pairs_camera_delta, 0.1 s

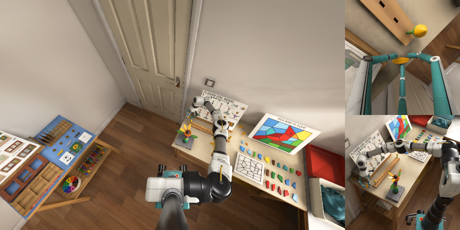R 182 27 1293, -19 56 81, -96 -26 -5, 34, tips 0 -23 200, 20 12 199, -21 12 199. Base. Camera 1156, 0 -49 -87

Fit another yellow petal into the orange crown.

position x=+0 y=+0 z=+2 rotation rx=+0.0 ry=-0.1 rz=+0.0 grip=+1 thumb thumb_x=+0 thumb_y=+0 thumb_z=+0 index index_x=+1 index_y=+0 index_z=+0 middle middle_x=+0 middle_y=+0 middle_z=+0 | base forward=+0 left=+0 turn_left=+0.0
